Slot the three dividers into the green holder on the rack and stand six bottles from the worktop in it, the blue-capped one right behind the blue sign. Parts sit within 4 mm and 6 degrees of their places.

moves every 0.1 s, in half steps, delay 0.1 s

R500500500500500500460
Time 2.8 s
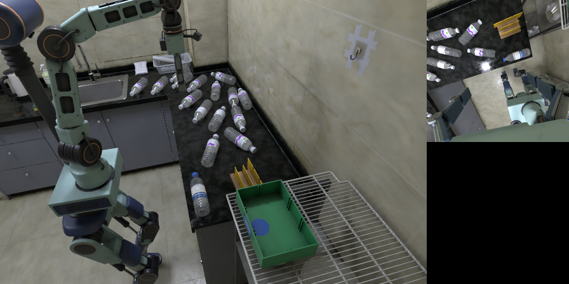C540 R467608470500600500517499401138e389555434

R514506501500500500460
R535514502500502500460
R564526505499510498460
R584538505501520497460
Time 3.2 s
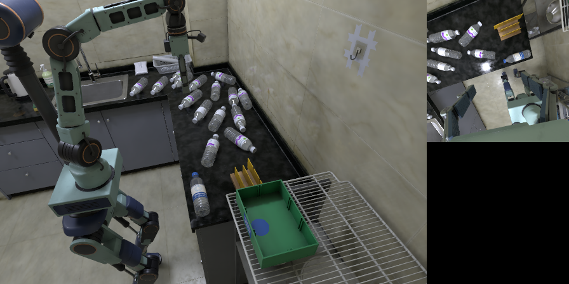C540 R475611471501600499514499401104e394557440

R595546504502528495460
R598550502501534493460
R596552501500536491460
R594556497499536489464
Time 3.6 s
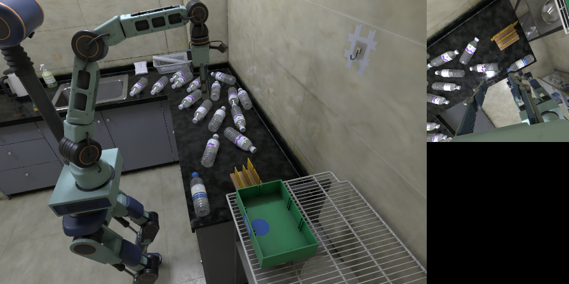C540 R496621471504600499490499400045e408565451

R588562494499536489500
R582568492499536489500e547544534
R575578487498538488500
R565584481496536488500
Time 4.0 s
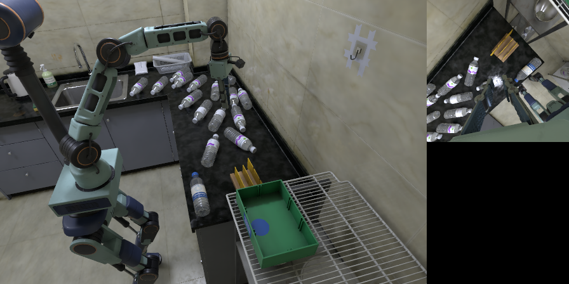C540 R514636469510599495463499407024e420575459

R549588474495536487500
R530594468493536488500
R508598464493536488500
R491596462491534487500e478512539
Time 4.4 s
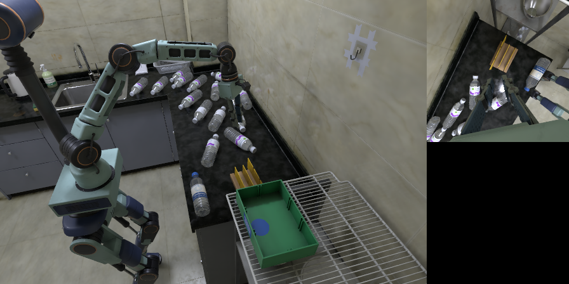C540 R521657463516598487440499420024e423581464

R482596458491532487500e478516544
R485596463493528490500
R495584469494520494500
R505566479496510497500
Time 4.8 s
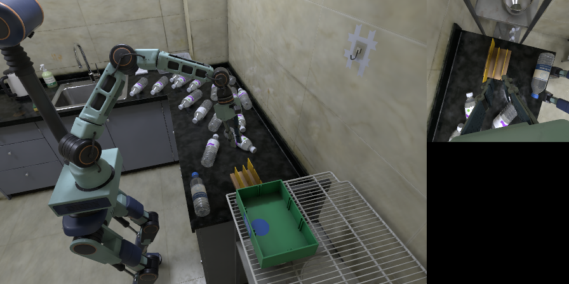C540 R518677454519596478425500434024e421586472

R506538490
hold
R499500498499500498500
hold
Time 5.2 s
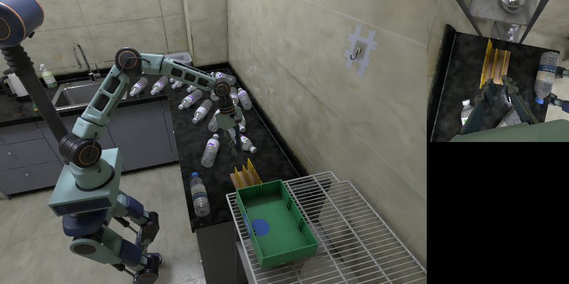C540 R519682453519595477424500435024e423588473

hold
R503494501
R500480500e503484501
R500464500e501466502
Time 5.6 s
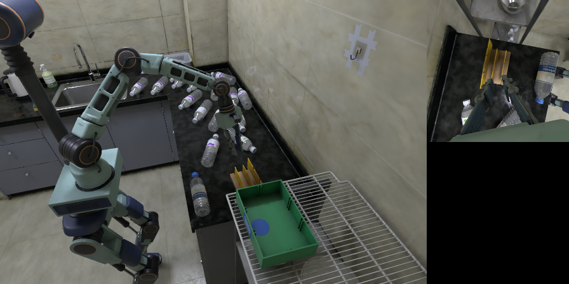C540 R519680453520595477424500435024e422586473

R500456500e502456499
R500460500e502460499
R500472500e503468501
R500486500
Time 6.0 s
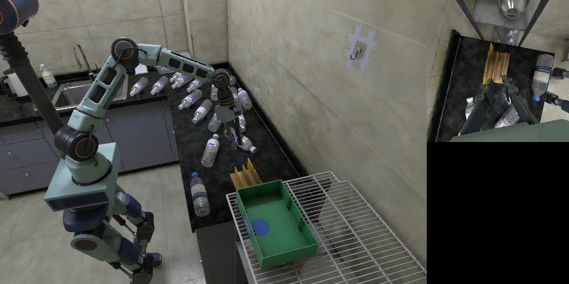C540 R519671453520595477424500435024e422578473

hold
hold
hold
hold
R516514496500504500500
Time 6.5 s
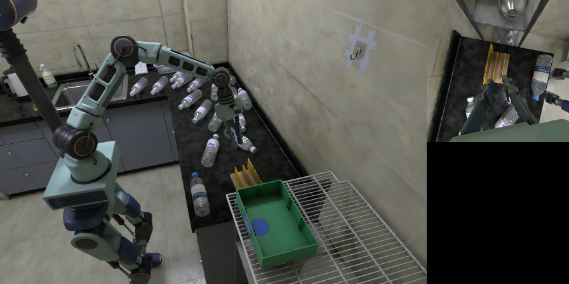C540 R519671453520595477424500435024e422577473

R535528488497510499500
R551546482495520498500
R560556481495528496500
R560566481493532495500
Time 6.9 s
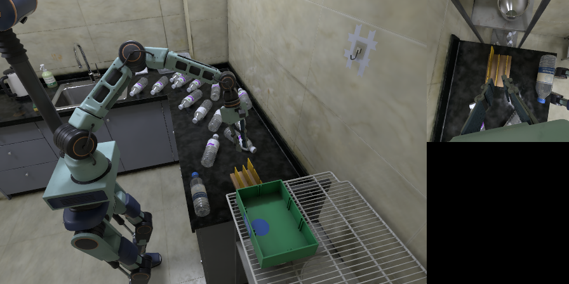C540 R528678451518594472417499444024e433590474

R556570481493534495500
R547576482493534495500
R537576485491530496500
R520566491494520497500
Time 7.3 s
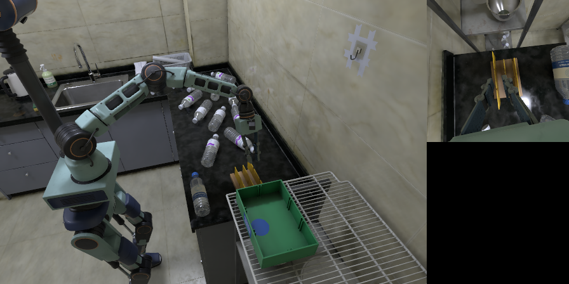C540 R539694447512592463406499466024e447612471

R510552497496512497500
R504524498
R500508500
hold
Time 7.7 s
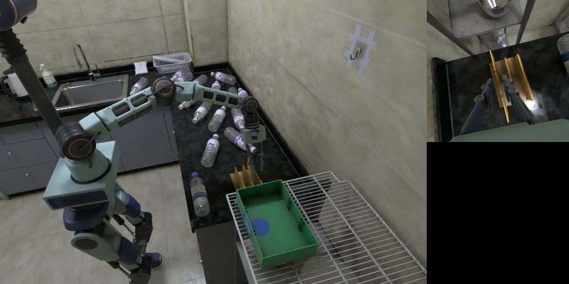C540 R541703446510591459403499474024e449618470

hold
hold
hold
R502514504
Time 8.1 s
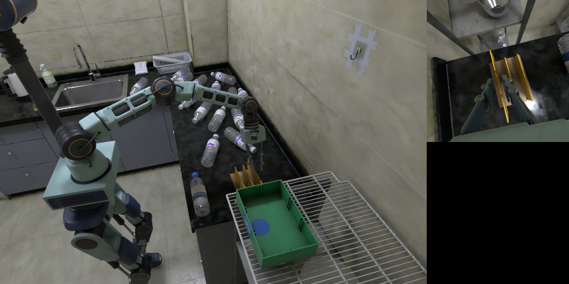C540 R541703446510591459404499474024e449618470

R504530507
R501544506499500498500
R500548504
R499540503
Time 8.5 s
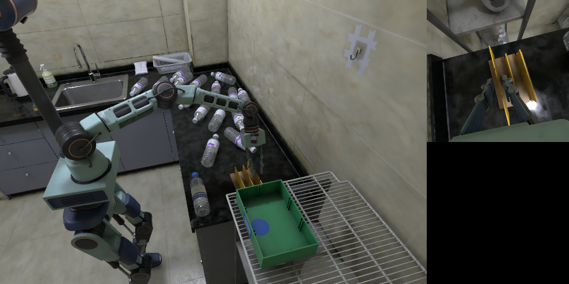C540 R541711447511591459404500474024e450623470

R502528499
R500514500
hold
hold
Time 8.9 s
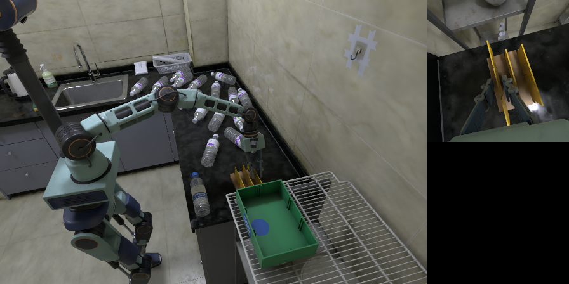C540 R541715447511591459404500474024e450626470

hold
R500500500500500500476
hold
hold
hold
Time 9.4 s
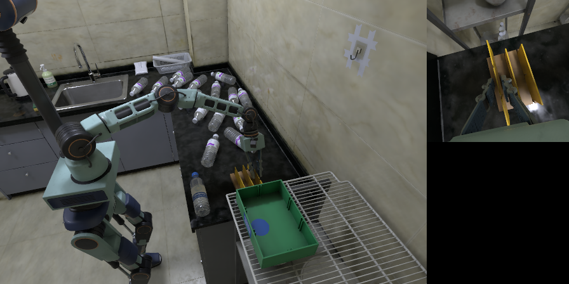C540 R542715447511591459404500474009e450625470

hold
hold
R500496500
R500480500
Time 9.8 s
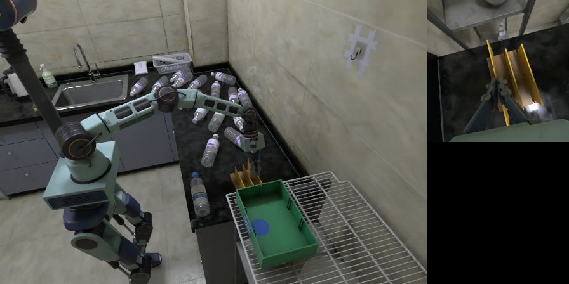C540 R541715447511591459404500474002e450625470

R501458497
R498432492e489462508
R496410484
R494396476
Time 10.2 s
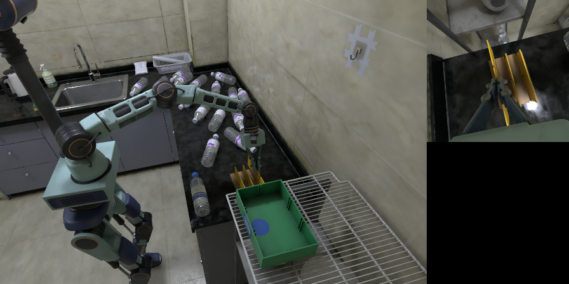C540 R541704446511591459404500473002e448617471

R493394470
R491394466
R490396464497502499500
R491394462
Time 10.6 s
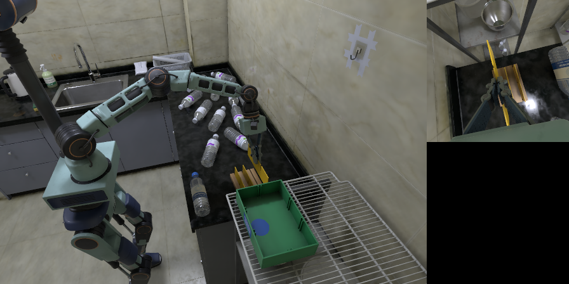C540 R539681439512591459404501474002e444602469

R492396459496500500500
R492400455e491458482
R491400453498502501500
R491404450498502501500
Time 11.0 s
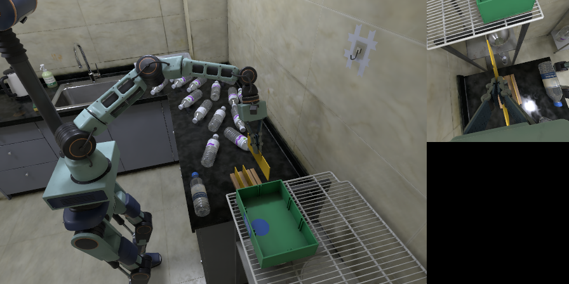C540 R537658430512590458403500474002e441591465

R494404442
R495408435497502499500
R495414430497502499500
R496422425
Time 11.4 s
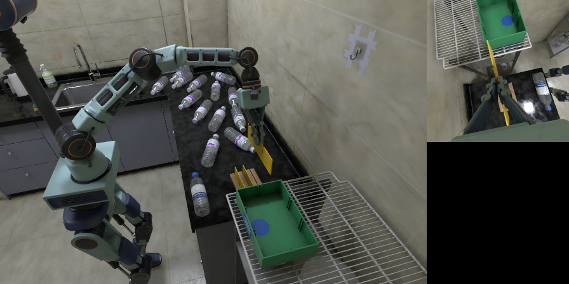C540 R535638417511589456403500476002e441583457

R498428415
R500442407497500499500
R501452400
R503466396497502499500e520500448
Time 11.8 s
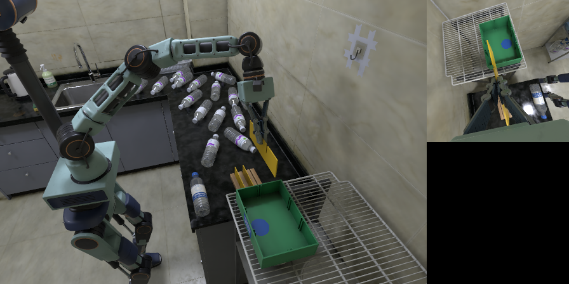C540 R535623398511589455403500476002e444578445

R504480393497502499500
R505494391
R507508390497500499500
R509526393
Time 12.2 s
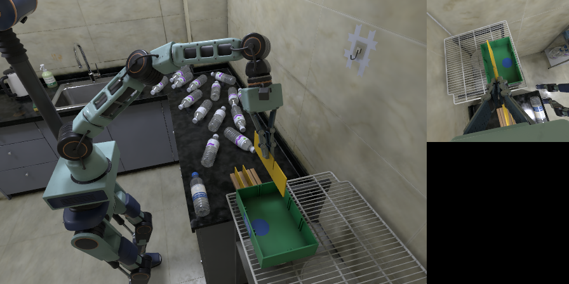C540 R536620374510588454403500477002e449580432

R508538405
R504542432
R503542462
R501526486
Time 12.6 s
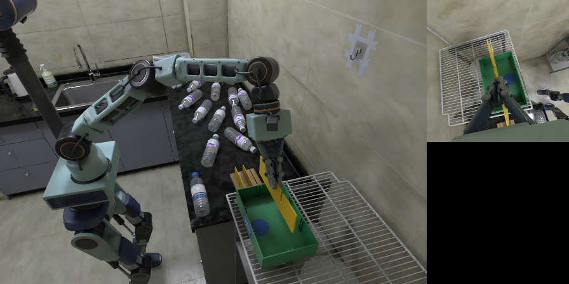C540 R537628356510588454403500477002e452583425

hold
hold
hold
hold
R499508503497502499500
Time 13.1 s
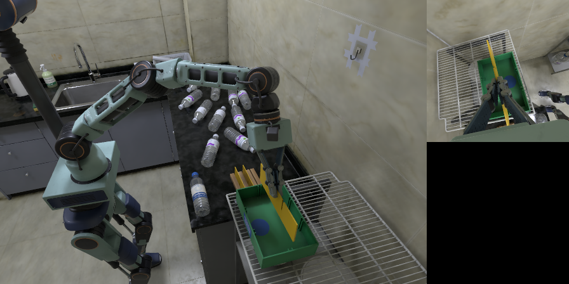C540 R537630355511588453403500477002e452583426

R499516503
R499520503
R500520500
R500518500
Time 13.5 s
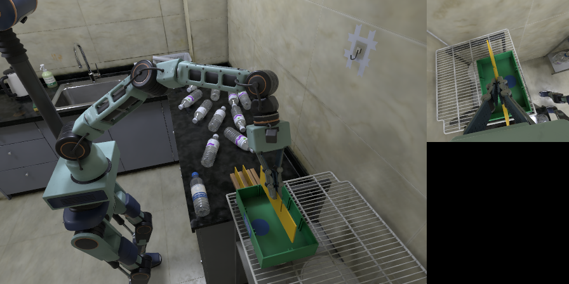C540 R537634356511587452403500478002e452583428

R500518500
R500518500
R498518501
R499514503
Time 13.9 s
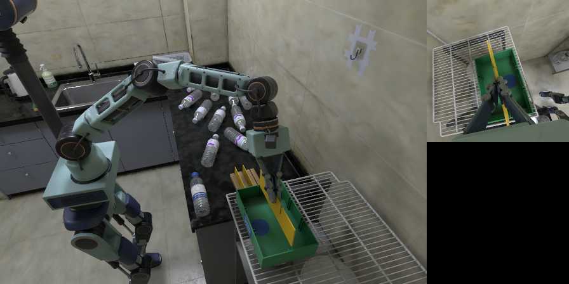C540 R537638356511587452403500478002e452584429

R500510504e503508510
R499512503
R498514501501500502500
R499516498503500501500
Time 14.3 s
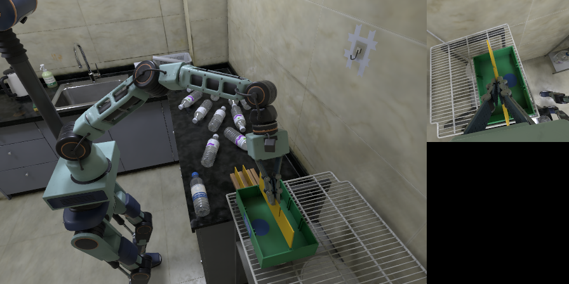C540 R537640356511587452403500478002e452585431

R501522497507500501500
R502528495508500502500
R502530495508502502500
R500532496
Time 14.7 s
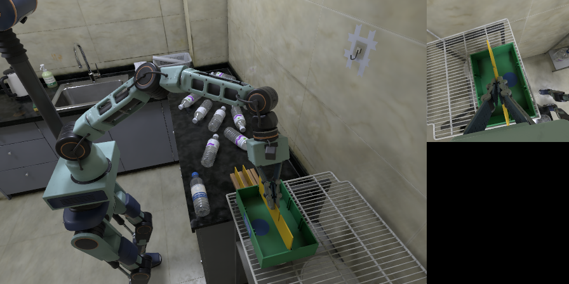C540 R537646355509590457403499478002e454587427

R499530498
R499528498500500500500
R499524498
R499512498
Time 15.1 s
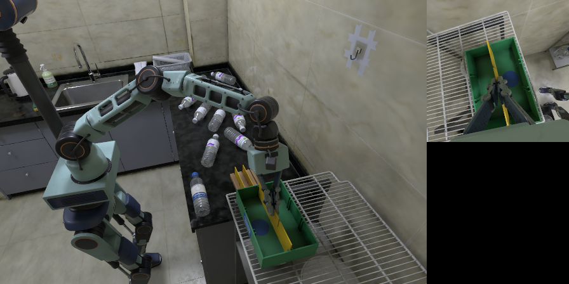C540 R537652355509590458403500477002e455588428

hold
hold
R498504501500500500518
hold
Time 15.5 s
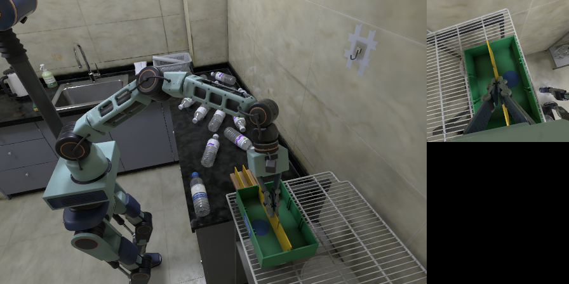C540 R537653355510590458403500477003e455588428

R500502500
hold
R500490504
R499472512
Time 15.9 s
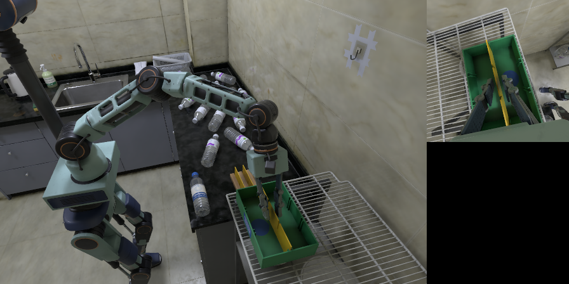C540 R537653355509590458403500477024e454588428

R497458524
R496458534
R493462551
R492466574
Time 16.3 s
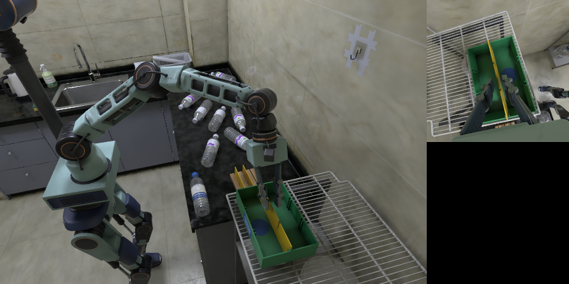C540 R536645361510590458403500477024e451584432

R489474594
R491488602e477492562
R493510601e481502562
R496530598501498502500e484506559
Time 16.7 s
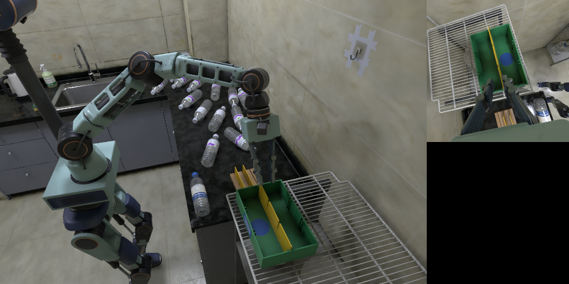C540 R534641381510590458403500477024e446581445

R496546590
R499560582
R500570577
R501576570501498502500
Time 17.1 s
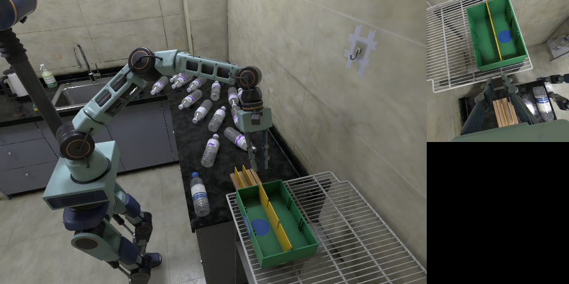C540 R534652401510590458403500476024e443585457

R502580567
R500582564
R500584564
R500582564500498500500
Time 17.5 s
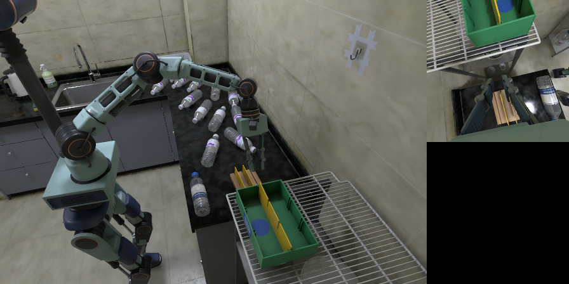C540 R534669415510590459403499476024e443593464

R500584564
R500584564
R500584559502498499500e503552530
R499586553
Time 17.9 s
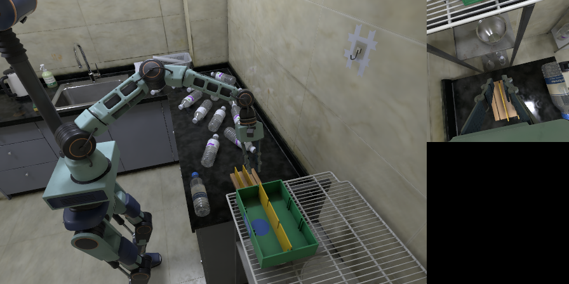C540 R534688429510590458403499475024e443603471

R498580539
R498562522
R499538507
hold
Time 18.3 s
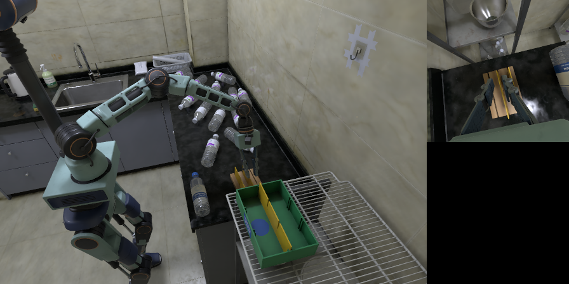C540 R534703436511590459403500474024e444611474

R500504500
hold
hold
R500514500
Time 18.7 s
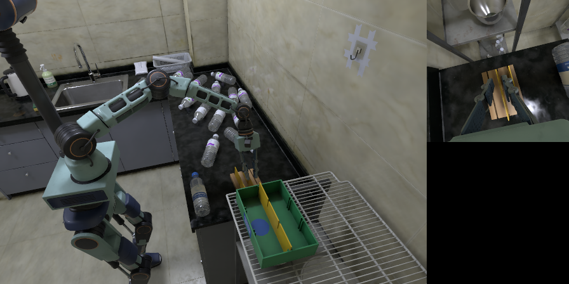C540 R534704436511591459403500474024e444611474

R500530500
R500540500
R499540498
R499536498
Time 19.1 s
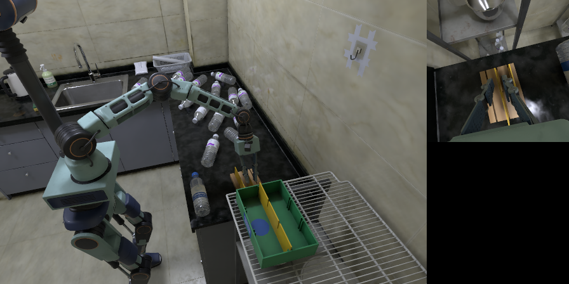C540 R534712436511591459403500474024e446616474

R500526500
R500514500
hold
hold
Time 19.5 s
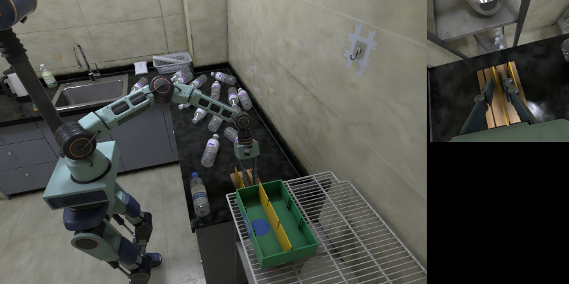C540 R534715436511591459404500474024e446618473

R500500500501500502476
hold
R500500500
hold
hold
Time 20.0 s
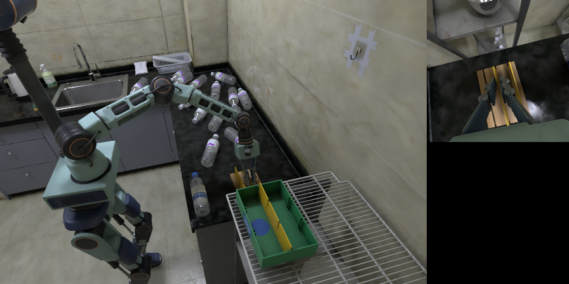C540 R534715436510591459404499474002e447618473

hold
R500496500
R500480500
R502458499500498500500
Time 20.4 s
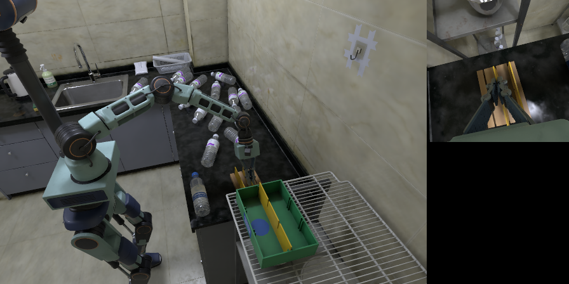C540 R534715436510591459404499474002e446617473

R503430494500496500500
R504410486500492500500
R505400475500484500500e479434495
R508398464497476499500
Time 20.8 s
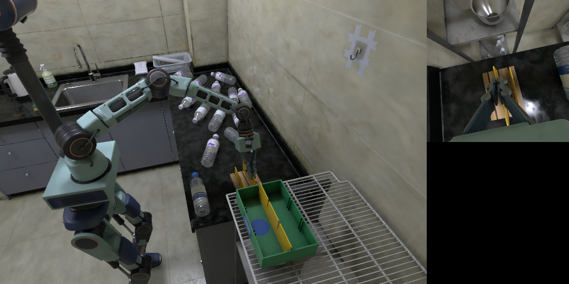C540 R535699434513591460405500469002e443604472

R512398455497468499500
R514400450497464499500
R511400444497462499500
R511402444497462499500
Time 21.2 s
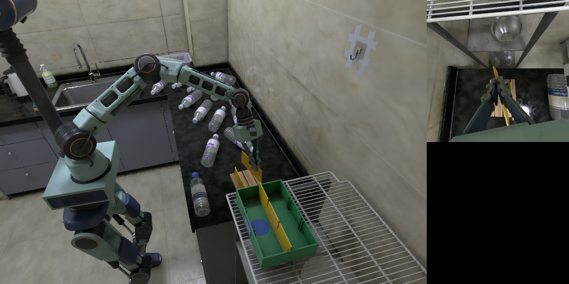C540 R537677424523590463415500447002e438587466

R513404443497462499500
R512408442497462499500
R513408439498462496500
R509408436498462496500
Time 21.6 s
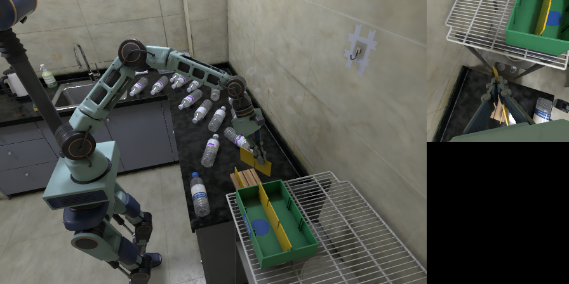C540 R539656411533589470435499424002e433571452

R510410434499462498500
R509412432499460498500
R509416427499460498500e487468425
R509418423498462496500e493478427
